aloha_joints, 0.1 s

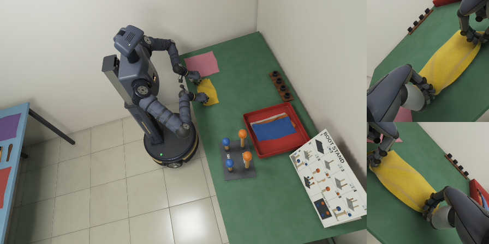R joints 59 44 -99 129 12 -72 81, 409 -83 21, 7 1 -100, 94 33 7, 0, tips 17 48 121, 23 61 125, 6 63 124, -10 43 56, -22 42 51. L joints 32 40 -74 133 2 -89 74, 387 97 21, 7 1 -100, -99 9 -7, 0, tips 15 -36 124, 23 -47 125, 5 -47 125, -10 -43 56, -22 -42 51. Torso joints 696. Base. Camera 503 -1140 1489, -14 52 -84, 98 -7 -21
[0.552, 0.700, -1.293, 2.316, 0.027, -1.554, 1.286, 0.00, 0.015, -0.036, 0.124, 0.023, -0.047, 0.125, 0.005, -0.047, 0.125, -0.010, -0.043, 0.056, -0.022, -0.042, 0.051, 1.037, 0.760, -1.735, 2.254, 0.208, -1.261, 1.406, 0.00, 0.017, 0.048, 0.121, 0.023, 0.061, 0.125, 0.006, 0.063, 0.124, -0.010, 0.043, 0.056, -0.022, 0.042, 0.051, 0.696, 0.000, 0.000, 0.000]

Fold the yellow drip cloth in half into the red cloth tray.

[0.553, 0.702, -1.293, 2.316, 0.033, -1.549, 1.283, 0.00, 0.017, -0.053, 0.118, 0.021, -0.040, 0.122, 0.005, -0.039, 0.121, -0.010, -0.042, 0.056, -0.021, -0.041, 0.052, 1.037, 0.759, -1.735, 2.254, 0.209, -1.260, 1.406, 0.00, 0.017, 0.056, 0.118, 0.022, 0.056, 0.123, 0.006, 0.059, 0.122, -0.011, 0.042, 0.056, -0.021, 0.042, 0.051, 0.696, 0.000, 0.000, 0.000]
